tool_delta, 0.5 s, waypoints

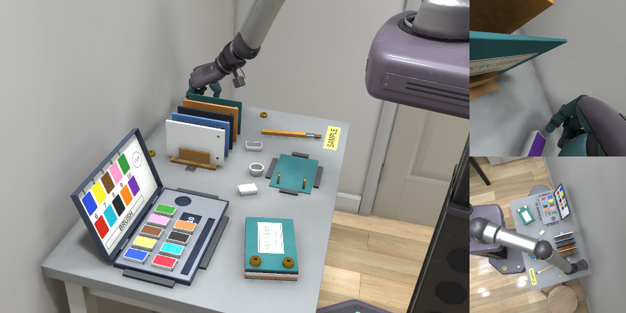R -67 674 1340, -4 93 37, -99 0 -12, 33, tips 15 14 124, 15 80 126, 7 43 74, -9 40 65, -21 39 59. Base. Camera 705, 2 54 84, 100 -4 0

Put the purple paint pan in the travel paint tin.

R504501512500500500501t500499500i500500500m500500500r500500500l500500500 B500500500
